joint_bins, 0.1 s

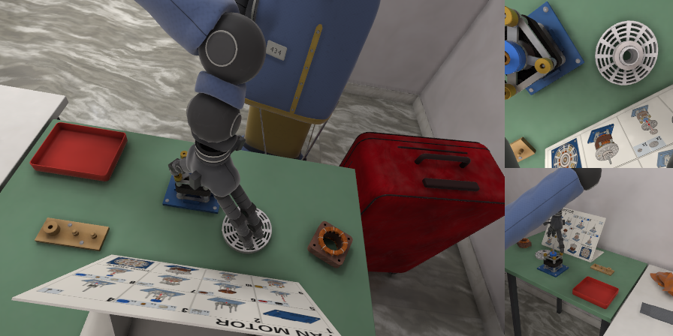R joints 130 23 -118 109 -68 31 107, 699 -46 111, -1 1 -100, 40 92 0, 152, tips 0 -116 159, 15 119 160, -15 118 160. Torso joints 443. Base. Camera 1002 62 688, -60 -8 -80, -29 95 13

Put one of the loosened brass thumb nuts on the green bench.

128 128 128 128 128 128 127 255 128 128 128 128 128 128 128 128 128 128 128 128 128
